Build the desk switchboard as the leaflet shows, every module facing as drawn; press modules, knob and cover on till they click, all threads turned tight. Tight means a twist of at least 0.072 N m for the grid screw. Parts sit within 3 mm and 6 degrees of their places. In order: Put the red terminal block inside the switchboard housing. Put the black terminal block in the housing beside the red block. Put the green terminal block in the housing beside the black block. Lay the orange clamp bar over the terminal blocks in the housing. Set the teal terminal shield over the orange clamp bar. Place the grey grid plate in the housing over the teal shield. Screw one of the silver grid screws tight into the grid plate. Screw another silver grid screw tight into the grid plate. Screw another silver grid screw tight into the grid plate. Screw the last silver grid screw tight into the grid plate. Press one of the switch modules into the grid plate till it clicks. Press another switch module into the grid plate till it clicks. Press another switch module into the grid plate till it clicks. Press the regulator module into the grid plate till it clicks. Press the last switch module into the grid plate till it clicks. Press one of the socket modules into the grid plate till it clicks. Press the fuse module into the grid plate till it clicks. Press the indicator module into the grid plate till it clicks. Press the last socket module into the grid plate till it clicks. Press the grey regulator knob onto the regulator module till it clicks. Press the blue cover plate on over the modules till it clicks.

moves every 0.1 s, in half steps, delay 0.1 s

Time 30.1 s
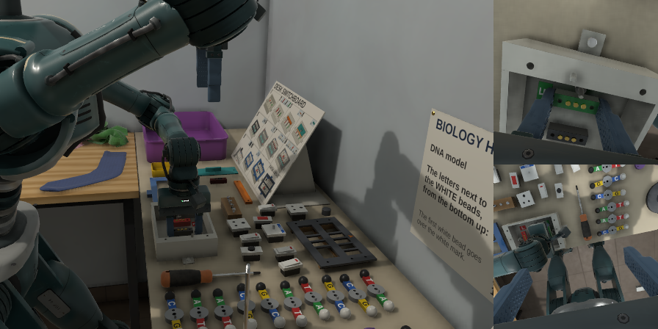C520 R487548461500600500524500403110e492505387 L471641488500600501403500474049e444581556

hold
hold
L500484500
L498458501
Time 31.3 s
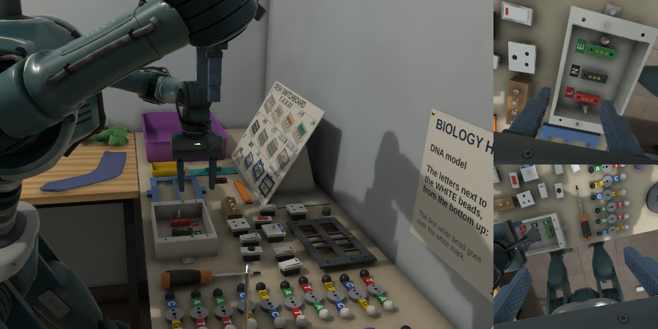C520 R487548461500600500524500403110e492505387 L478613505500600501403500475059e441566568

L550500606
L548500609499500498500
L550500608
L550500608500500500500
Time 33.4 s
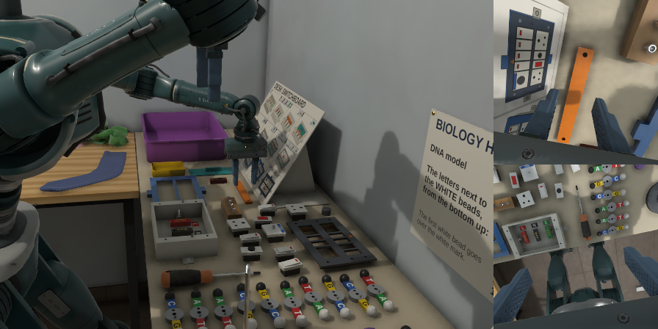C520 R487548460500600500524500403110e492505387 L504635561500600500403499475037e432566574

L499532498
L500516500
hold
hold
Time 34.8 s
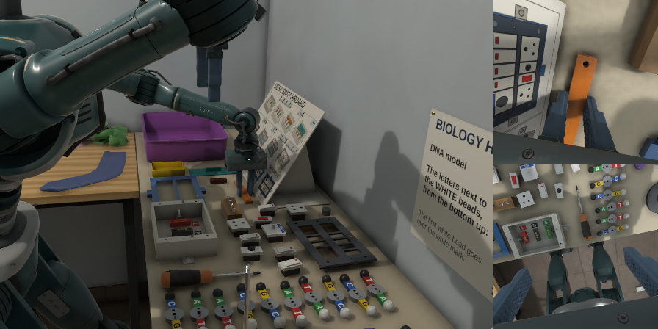C520 R487548461500600500524500403110e492505387 L504641560500600500403500475019e433569573

L485406475
L473402456
L460414434501500502500
L450438414
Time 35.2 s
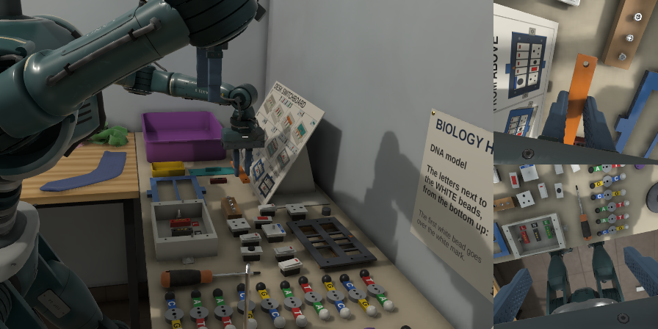C520 R487548461500600500524500403110e492505387 L501622554500600500403500475019e430562576

L444464402
L442482394500500500500
L440494393
L439500391501500502500
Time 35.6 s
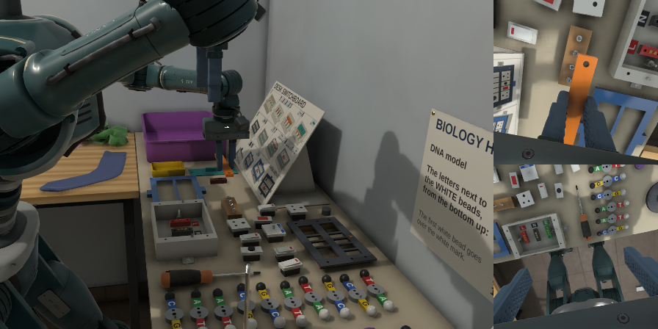C520 R487548461500600500524500403110e492505387 L490612533501600501403501475019e430561577

L440502393
L442508394500500500500
L443516398
L454530413
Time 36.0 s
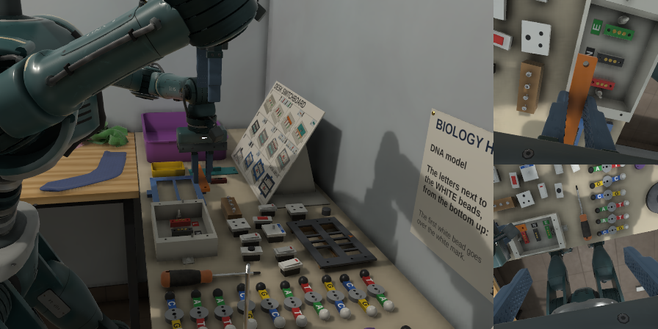C520 R487548461500600500524500403110e492505387 L478613509501600501403501474019e437566571

L468546440
L481556464
L491556484
L498540494
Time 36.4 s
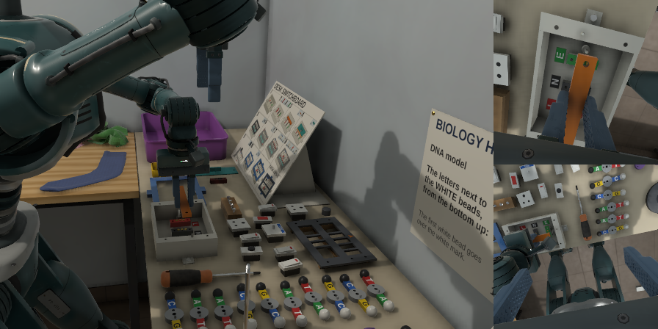C520 R487548460500600500524500403110e492505387 L470622495500600501403501475019e442574563

L499518498
hold
hold
hold
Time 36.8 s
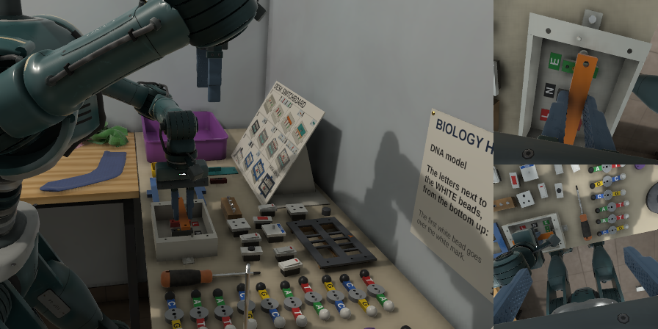C520 R487548461500600500524500403110e492505387 L470628494500600501403501475019e441576562

L500516500498500501500
L500532500496502499500
L500524500
L500506500500500500500
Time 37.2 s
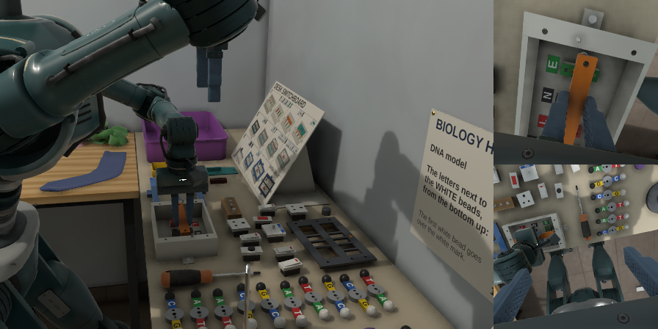C520 R487548461500600500524500403110e492505387 L470632494501600500403500475019e440578563

L500500500
hold
hold
L500502500502500499500
L500504500504500499500
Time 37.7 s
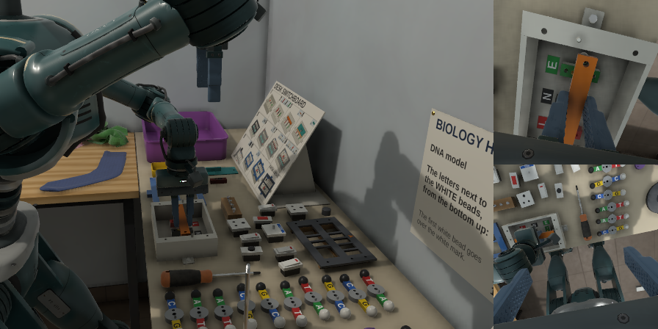C520 R487548461500600500524500403110e492505387 L470632494501600500403500475019e440578563

L500506500
L500510500
L500516500
L500518500
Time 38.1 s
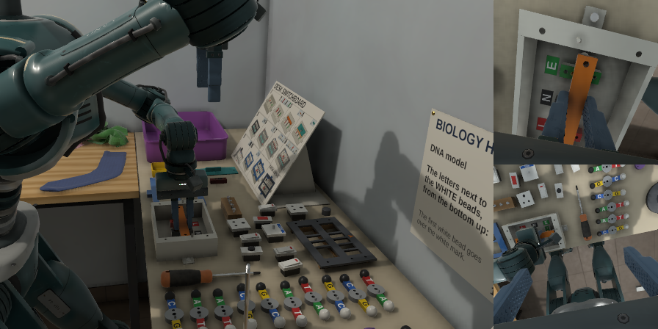C520 R487548461500600500524500403110e492505387 L470634494501600501403501475019e440578562

L500518500
L500516500
L500510500
hold
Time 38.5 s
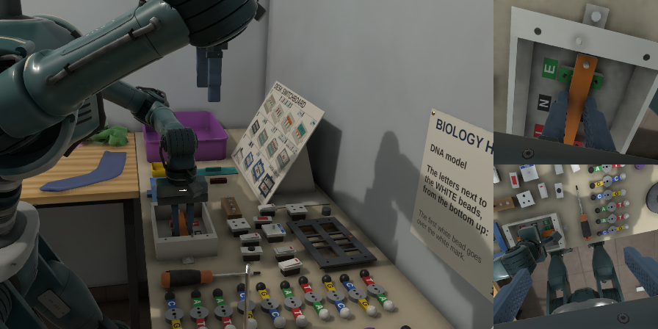C520 R486548461500600500524500403110e492505387 L470637494501600501403501475019e439580562

hold
L500506500502500499513
hold
hold
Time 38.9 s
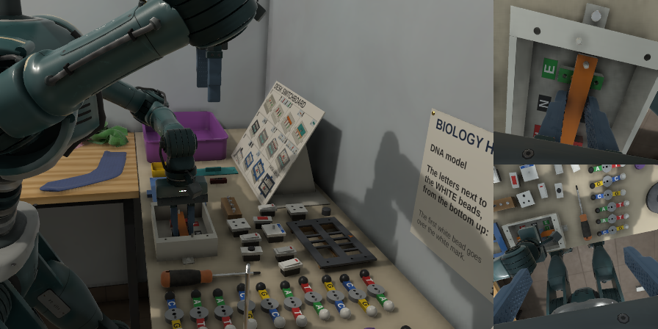C520 R487548461500600500524500403110e492505387 L470638494501600501403502475028e439580562

hold
L501484502
L501460502
L499432504
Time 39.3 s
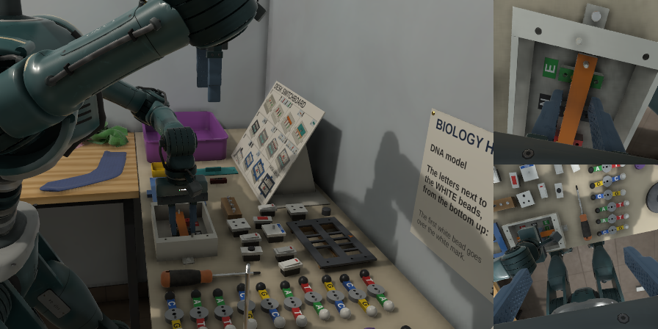C520 R487548461500600500524500403110e492505387 L470636494502600502403502475032e439580562

L499408513
L504406536501490502500
L508426571501470502500
L511454597500456500500
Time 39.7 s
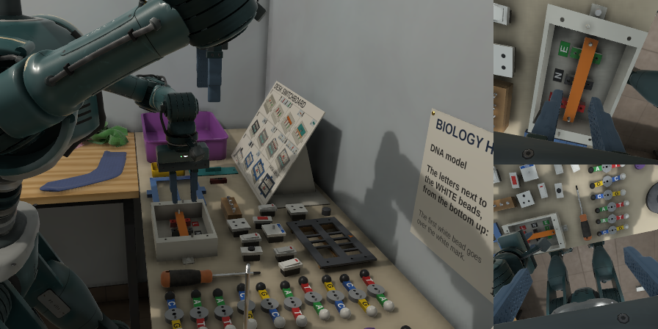C520 R487548460500600500524500403110e492505387 L471617500501600501405502469032e441572565

L513480609498452501500
L516496614498452501500
L517502616500452500500e424464545
L514502615500452500500
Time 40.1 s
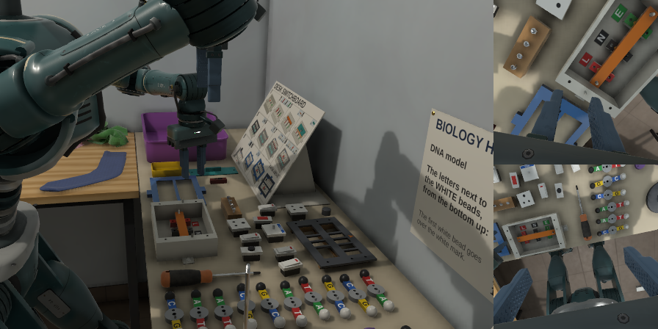C520 R487548461500600500524500403110e492505387 L473613524501600501422501437032e425564578

L516500614500454500500
L517500616500454500500
L517500616500452500500
L517500616500452500500
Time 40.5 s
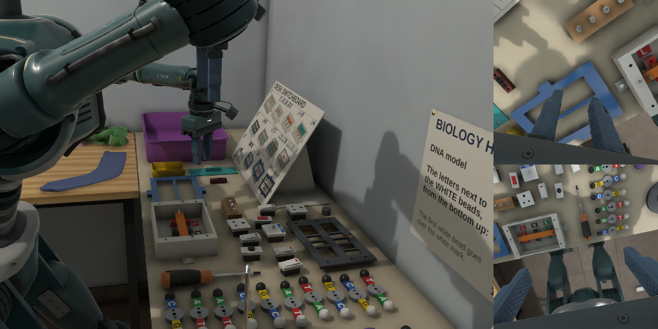C520 R487548461500600500524500403110e492505387 L476612550500600501450501414032e411558584

L516500614500452500500
L516500614500454500500
L517500616500454500500
L517502616500452500500
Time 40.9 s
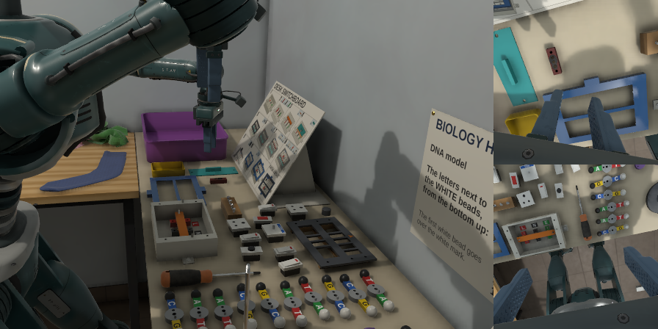C520 R487548460500600500524500403110e492505387 L479613576500600500484500401032e405555586

L516508614500450500500
L517524601500456500500
L515546579501468498500
L510560549502480499500
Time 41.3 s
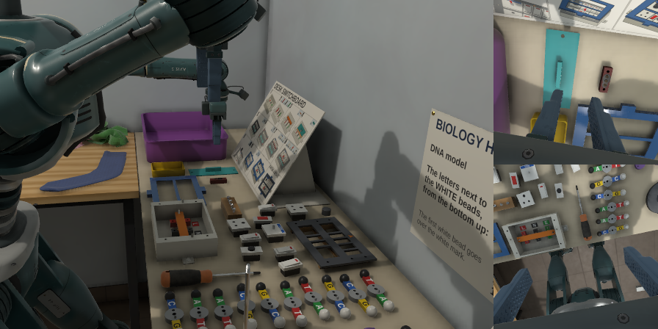C520 R487548461500600500524500403110e492505387 L482616600500600499519499402032e408556585

L505560524
L504544507
L502520499
hold
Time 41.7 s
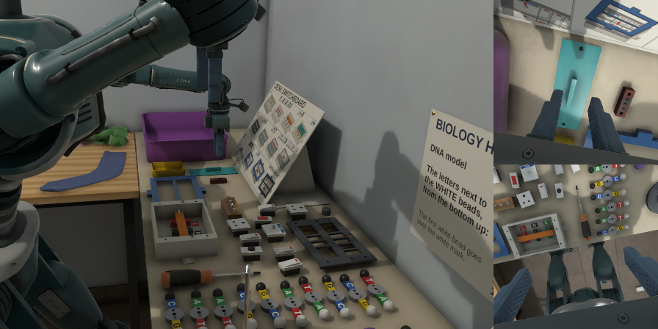C520 R487548461500600500524500403110e492505387 L482627605499600500525500403032e412560583

L500500500
hold
L501510502500500500490
L499526504499498498500
L497540505
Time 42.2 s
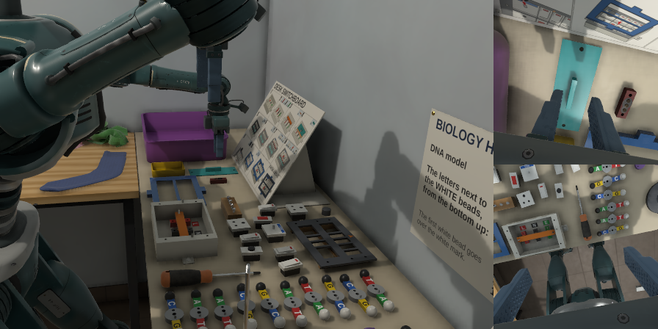C520 R487548460500600500524500403110e492505387 L482628605500600500524500403031e412560583

L499546502500498500500
L500544500
L500536500
L500524500
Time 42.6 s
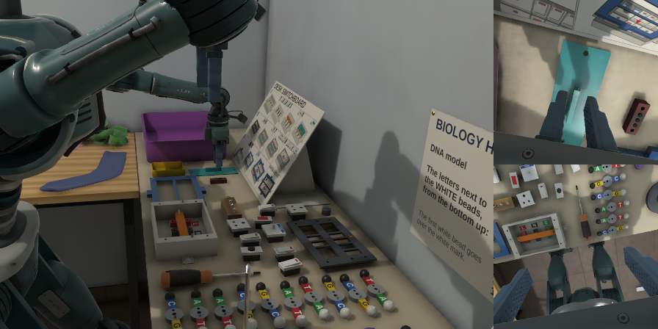C520 R487548461500600500524500403110e492505387 L482637605500600500526500403022e413564582

hold
L500502500
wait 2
L500500500500500500478
hold
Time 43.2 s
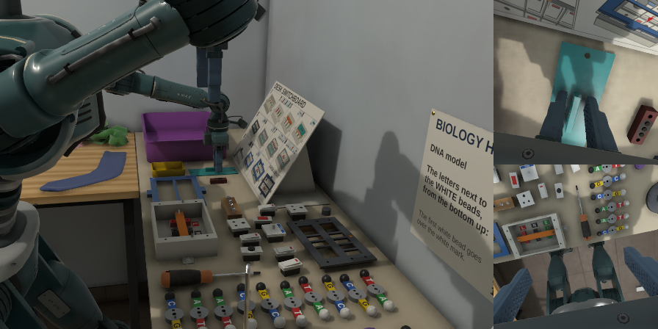C520 R487548461500600500524500403110e492505387 L482641605500600500526500403022e414565581

hold
hold
hold
hold
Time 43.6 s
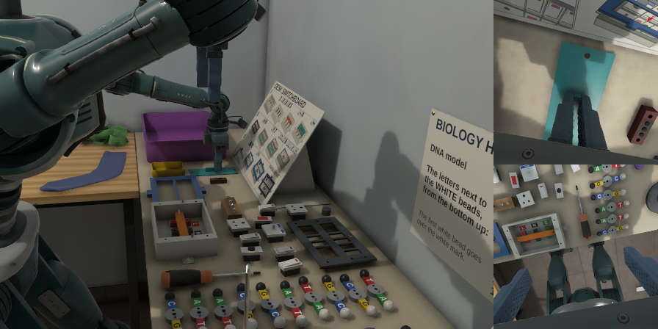C520 R487548461500600500524500403110e492505387 L482641605500600500526500403007e414565581

L500486500
L499462498
L497432488
L494408473
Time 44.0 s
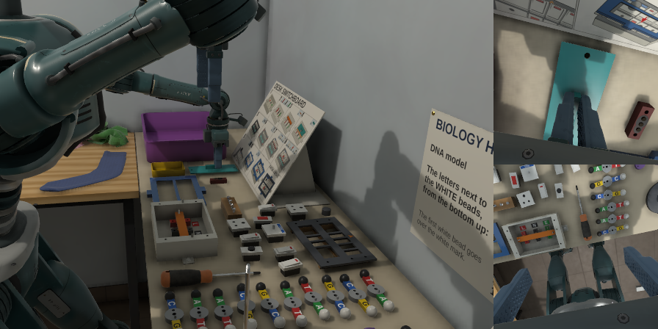C520 R487548461500600500524500403110e492505387 L482637605500600500526500403007e413563582

L492406450500512500500
L489420426501530502500
L486442408499546502500
L484464394499554502500e483482505
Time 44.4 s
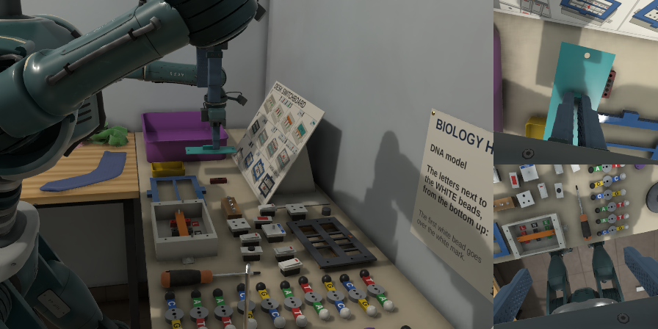C520 R487548461500600500524500403110e492505387 L480618595501600501515501401007e406556585

L484482386498554501500
L483494382498550501500
L483502382499548502500
L484502382500548500500
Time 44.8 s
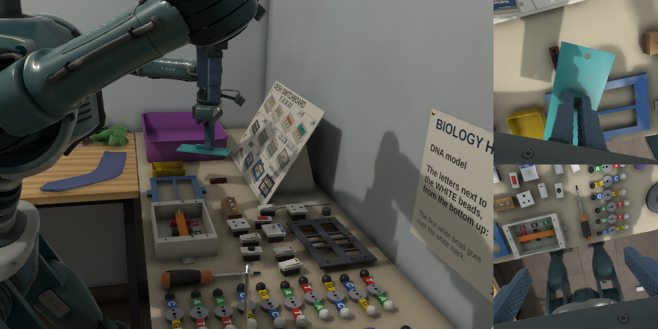C520 R487548461500600500524500403110e492505387 L478612571500600500476500403007e404554586

L484502382500550500500
L483502384498548501500
L484500386498548501500
L484500386501548502500
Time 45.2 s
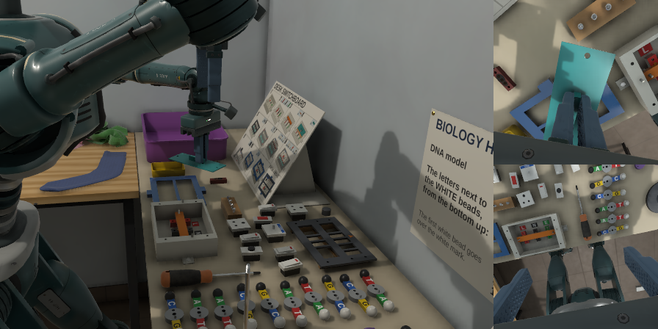C520 R487548460500600500524500403110e492505387 L475612544500600500443500418007e411559584

L486500385500548500500e572524469
L486500385500548500500e577522463
L484502388500548500500
L485510390500550500500
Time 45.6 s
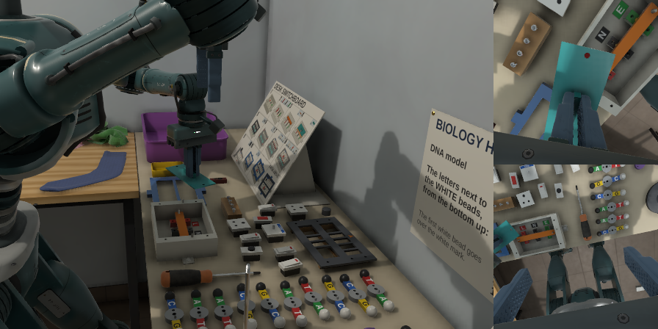C520 R487548460500600500524500403110e492505387 L472613519500600500417500445007e426564577

L487524406500542500500
L491540432498528501500
L495550460498514501500
L499552482
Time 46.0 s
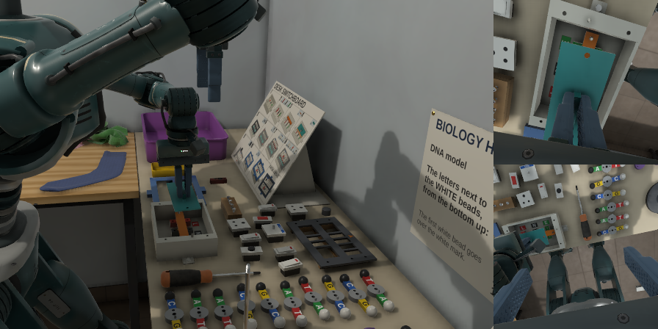C520 R487548460500600500524500403110e492505387 L470618498500600500404500473007e440571566

L500540492
hold
hold
hold
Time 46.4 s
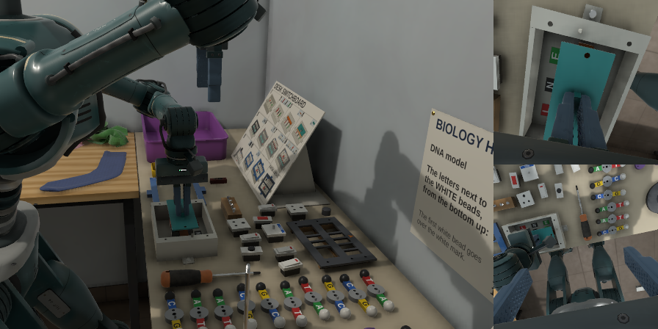C520 R487548461500600500524500403110e492505387 L469626495500600500403500474007e440575564

hold
L500518500
L500534500
L500524500
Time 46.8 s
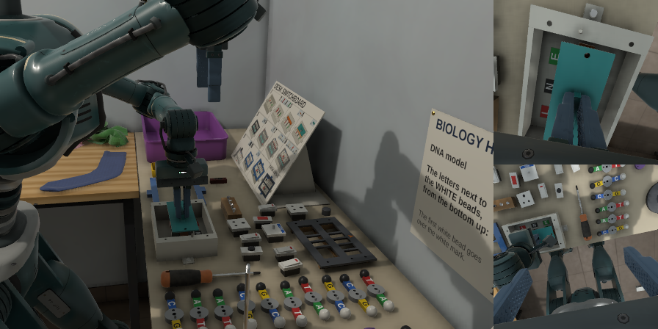C520 R487548460500600500524500403110e492505387 L469629496500600500403500474007e440576564

L502506499
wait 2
L500500500
L499502498
L499508498
L500512500
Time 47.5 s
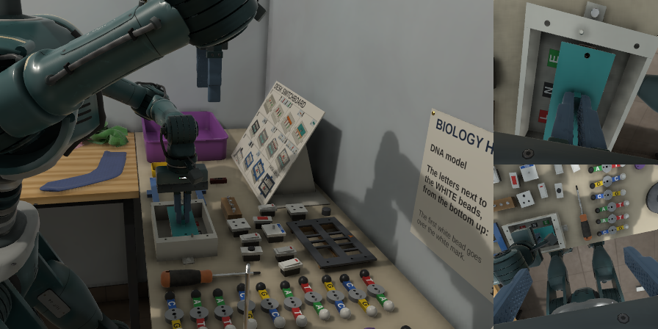C520 R487548461500600500524500403110e492505387 L470631495500600500403500474007e439577564

L500514500
L500516500
L500512500
hold
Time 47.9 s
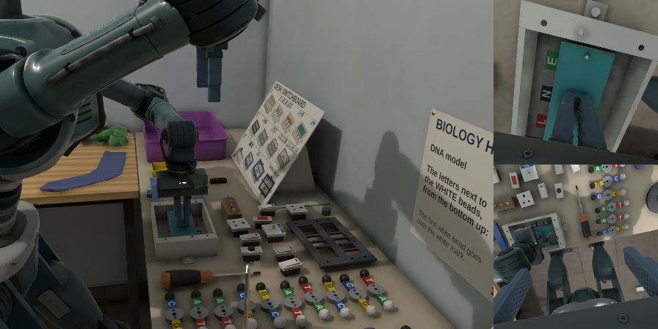C520 R487548461500600500524500403110e492505387 L469634495500600500403500475007e439578563

L500504500502500499500
hold
L500504500502500501515
hold
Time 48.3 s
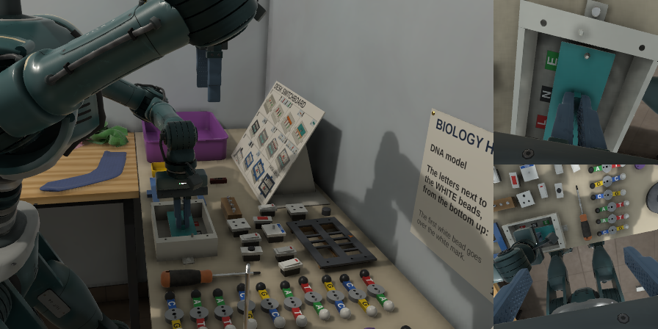C520 R486548461500600500524500403110e492505387 L469634495501600500403501475007e438578563

hold
hold
L500496500
L500476500
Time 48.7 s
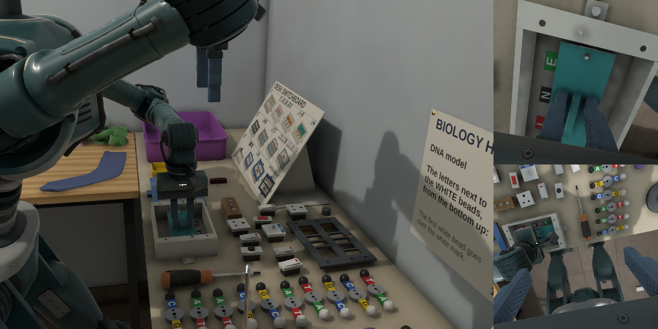C520 R487548460500600500524500403110e492505387 L469634495500600501403500475022e439578563

L501452502
L499430502
L498416501
L500426500
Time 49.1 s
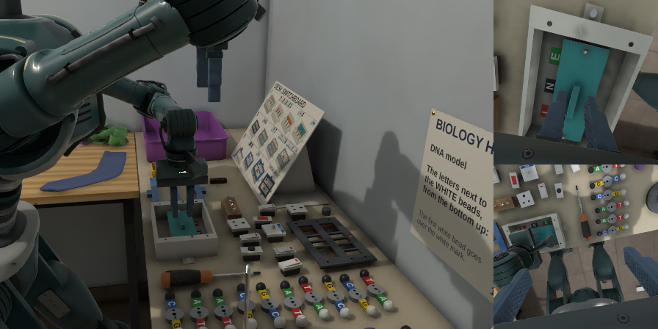C520 R487548461500600500524500403110e492505387 L469625495500600501403500474022e441575564

L500448500
L498474501
hold
L500500500
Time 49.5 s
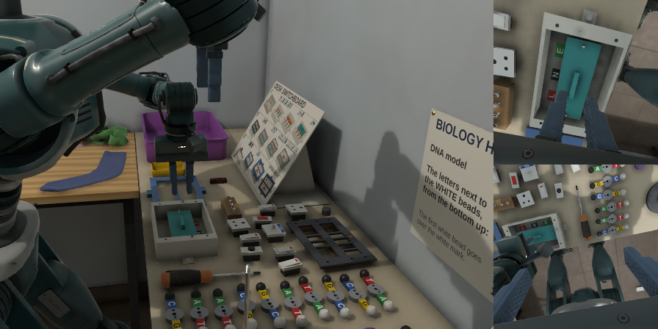C520 R487548461500600500524500403110e492505387 L469612495500600501403500474022e444570564

hold
B500499500
B503495500
B509489500
B516481500
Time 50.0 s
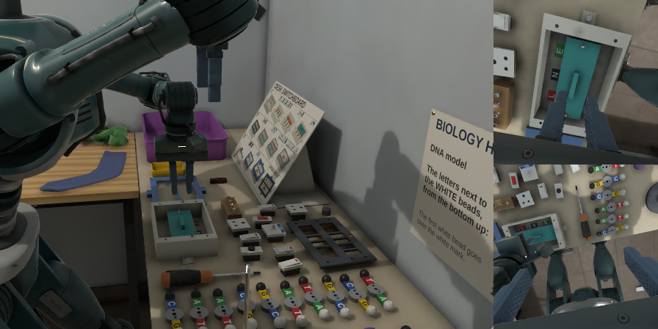C520 R487548460500600500524500403110e492505386 L470612495500600501403500474022e444570563

B521474500
B524471500
B525470500
B524472500
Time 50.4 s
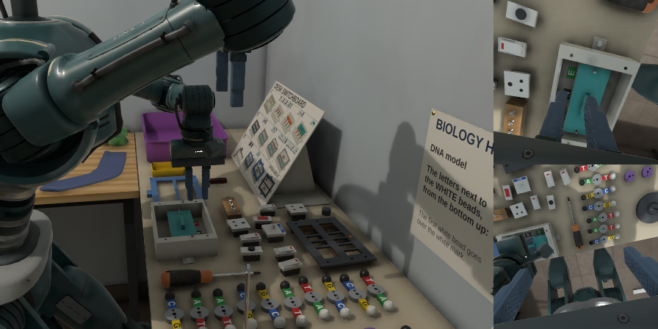C520 R498548452500600500524500403110e503505378 L481612487500600501403500474022e455570556

B520476501
B515482501
B509489500
hold
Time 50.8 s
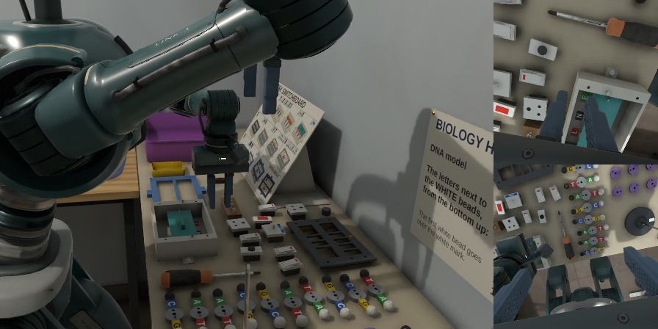C520 R510548444500600500524500403110e515505370 L492612479500600501403500474022e466570547

hold
hold
hold
hold
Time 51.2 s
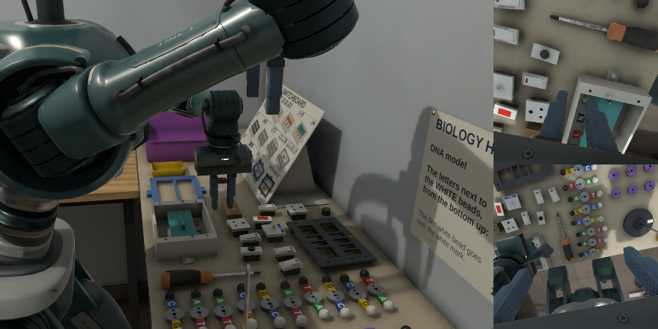C520 R510548443500600500524500403110e516505369 L493612478500600501403500474022e467570547

hold
hold
L520500505500516500540
L545500512500536500540
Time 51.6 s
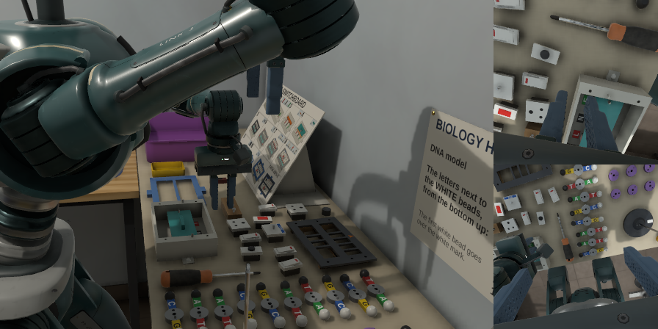C520 R510548443500600500524500403110e516505369 L494612478500600501403500476023e467570547

L571500517500558500540
L590498522500574500533
L599498525500580500500
L601500525500582500500
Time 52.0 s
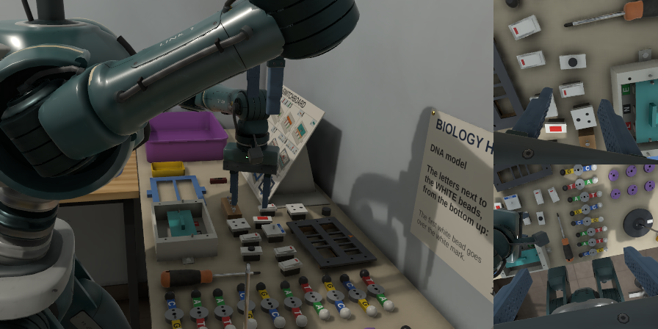C520 R510548443500600500524500403110e516505369 L510612483500600500403500522060e470565546

L601500525500584500500
L601500525500584500500
L595504525499582498500
L588514522499580498500
